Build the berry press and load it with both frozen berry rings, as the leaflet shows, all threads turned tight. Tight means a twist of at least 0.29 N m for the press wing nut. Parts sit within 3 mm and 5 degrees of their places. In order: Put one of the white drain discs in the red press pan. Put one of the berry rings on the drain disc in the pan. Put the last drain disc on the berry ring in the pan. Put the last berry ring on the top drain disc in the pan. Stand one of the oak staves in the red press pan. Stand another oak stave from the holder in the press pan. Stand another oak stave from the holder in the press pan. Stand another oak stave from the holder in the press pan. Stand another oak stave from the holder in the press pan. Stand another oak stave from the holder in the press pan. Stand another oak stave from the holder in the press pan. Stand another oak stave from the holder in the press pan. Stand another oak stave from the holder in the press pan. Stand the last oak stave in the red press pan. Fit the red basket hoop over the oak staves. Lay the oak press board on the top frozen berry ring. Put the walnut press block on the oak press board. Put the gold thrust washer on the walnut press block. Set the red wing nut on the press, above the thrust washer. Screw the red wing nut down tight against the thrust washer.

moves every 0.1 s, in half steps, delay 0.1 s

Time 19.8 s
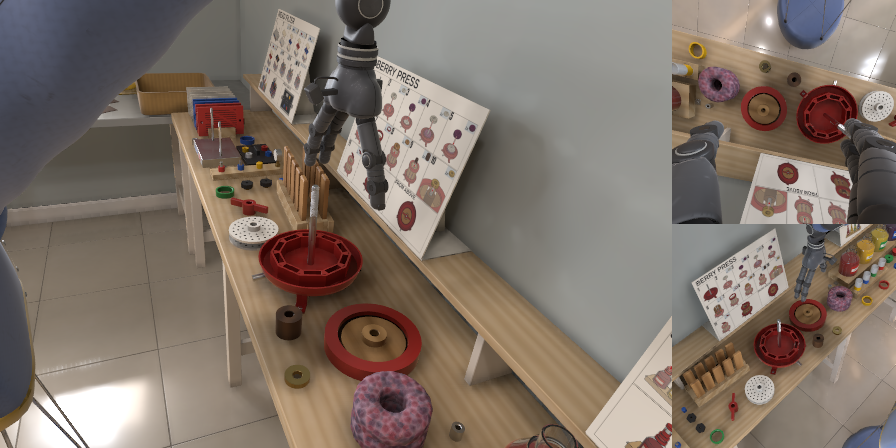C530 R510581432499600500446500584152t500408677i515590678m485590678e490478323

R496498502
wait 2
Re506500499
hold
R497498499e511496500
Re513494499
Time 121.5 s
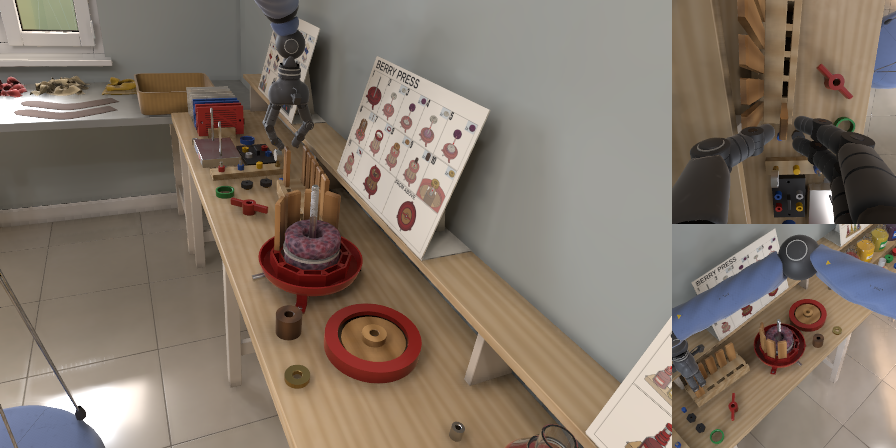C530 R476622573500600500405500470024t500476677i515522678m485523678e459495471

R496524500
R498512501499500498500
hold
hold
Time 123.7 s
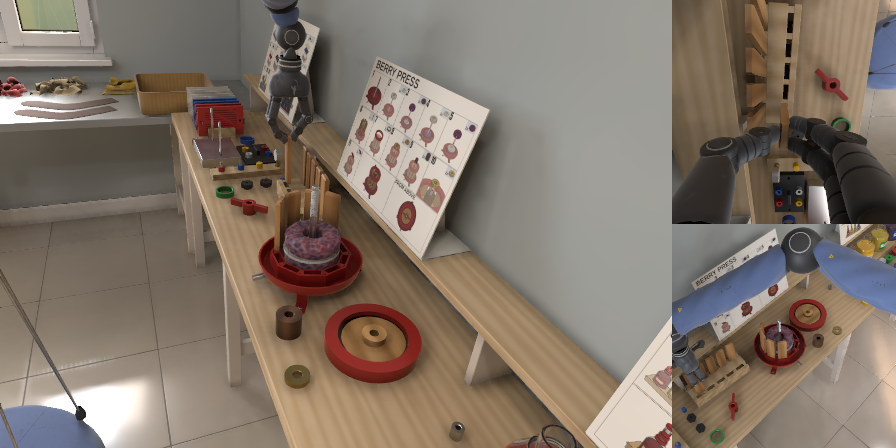C530 R477615570501600501405501470007t500485676i515515678m485514678e460492468

R535444416498498501500e537456426
R537448411499498503500e537464422
R537450411499498503500e534464419
R536450409498498501500
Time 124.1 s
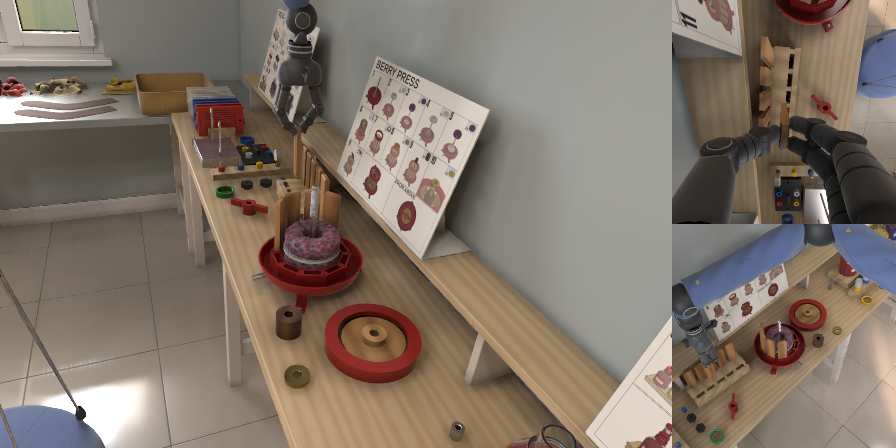C530 R483604555501600501405501469007t500485676i515515678m485514678e469480451

R536452409498496501500
R536452409
R536454409498498501500
R537454411e515470421
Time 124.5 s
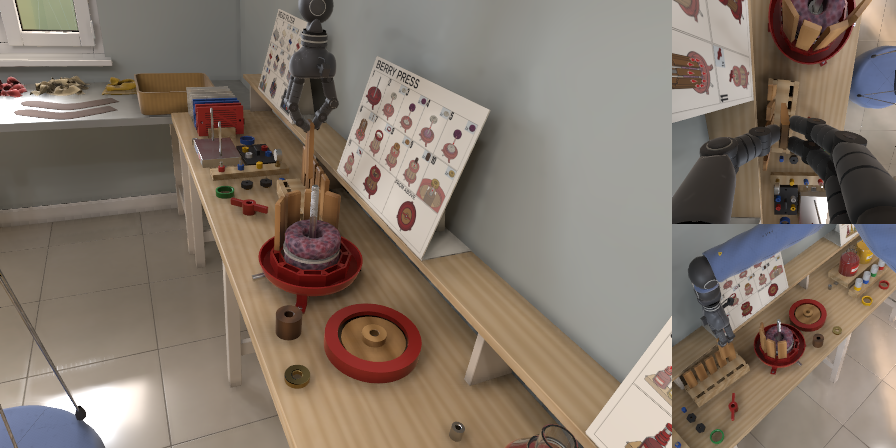C530 R493593533501600501406501466007t500485676i515515678m485514678e475472432

R538454409498498501500e511468421
R536456409e509472422
R536458409498498501500e508478420
R538460409498498501500e505480419
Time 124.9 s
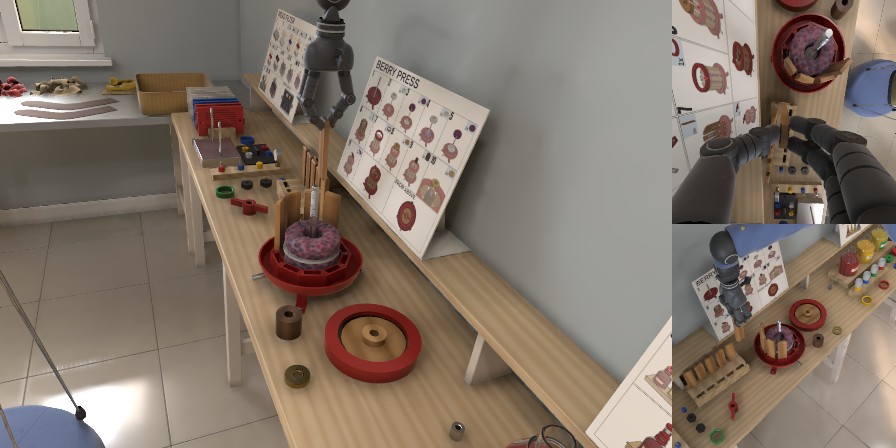C530 R502584513501600501406501465007t500485676i515515678m485514678e478465412

R539464406498496501500e504484420
R539468406e501486423
R536484409498498501500e501496429
R532510415498496501500e505512437
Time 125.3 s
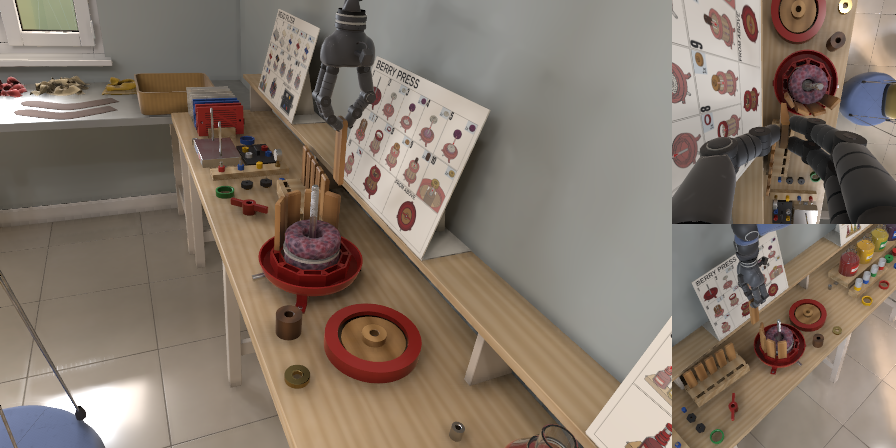C530 R511578493500600501407501463007t500485676i515515678m485514678e479460394

R524546437e510530458
R509580472e515548493
R498600496e517560514
R497606503499500498500e517564519
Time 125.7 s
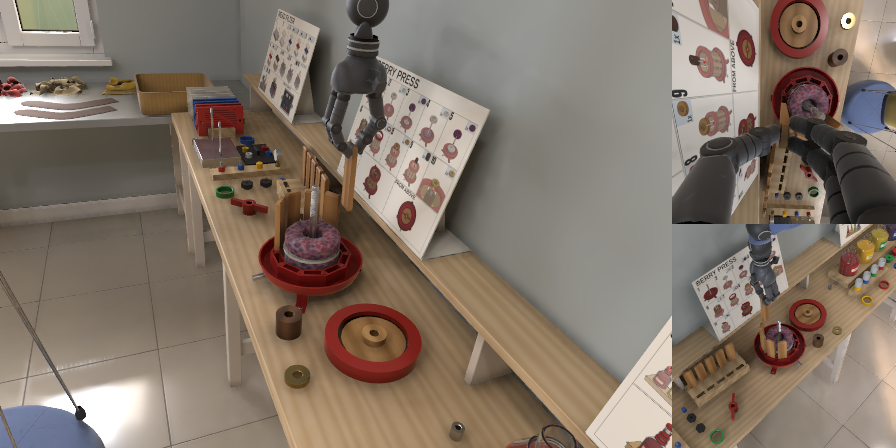C530 R516590482499600500408500462007t500485676i515515678m485514678e480465384

R497588503
R496564500
R495538498
R497514497
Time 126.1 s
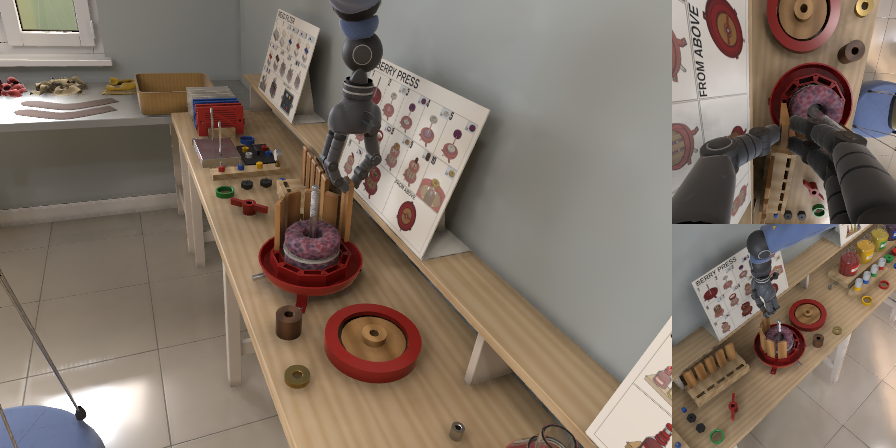C530 R516608482500600500408500462007t500485676i515515678m485514678e483476387

hold
hold
hold
hold
hold
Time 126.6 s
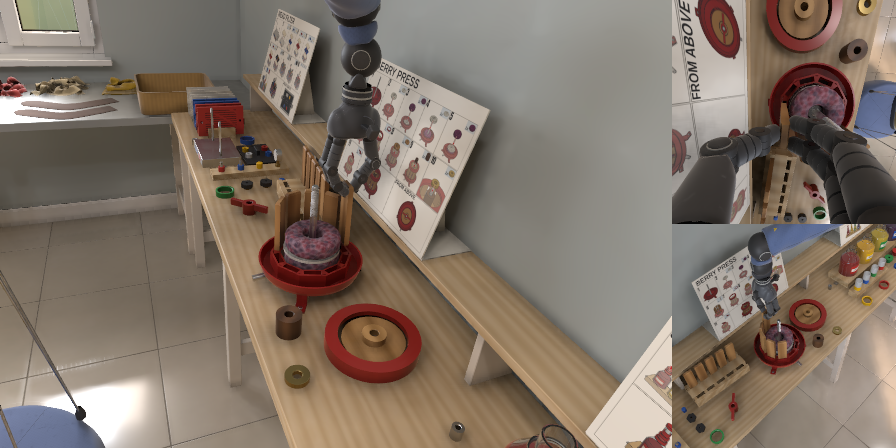C530 R516609482500600500408500462007t500485676i515515678m485514678e483477387

R496506502498498501500
R496516502497494503500
R498522501
R498522501
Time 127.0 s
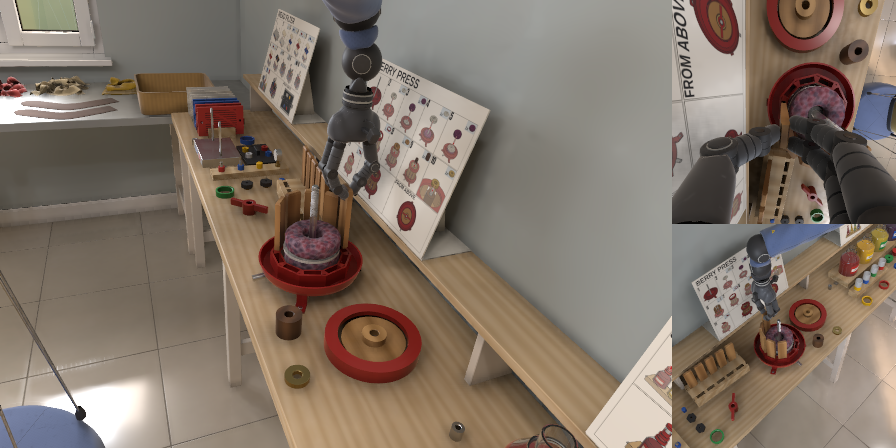C530 R515611482499600499408499460007t500485676i515515678m485514678e484478389

R497524499
R497526499
R496526502
R496524502
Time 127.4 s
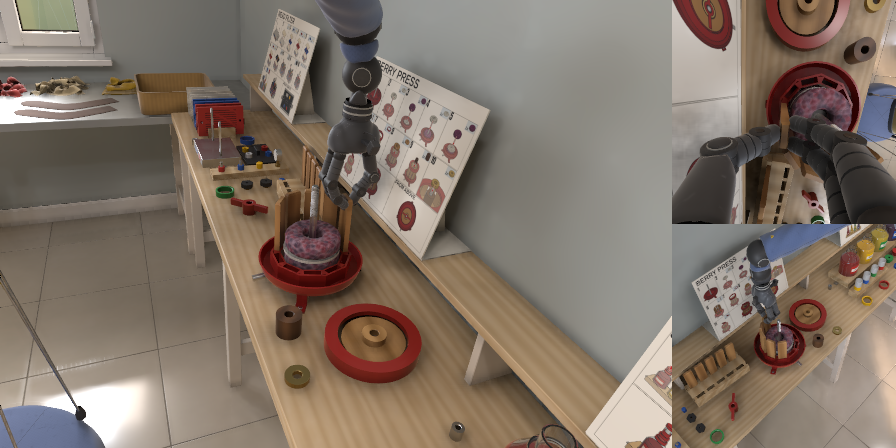C530 R516618482499600499409498459007t500485676i515515678m485514678e484482390

R496514500
Re500500509
hold
hold
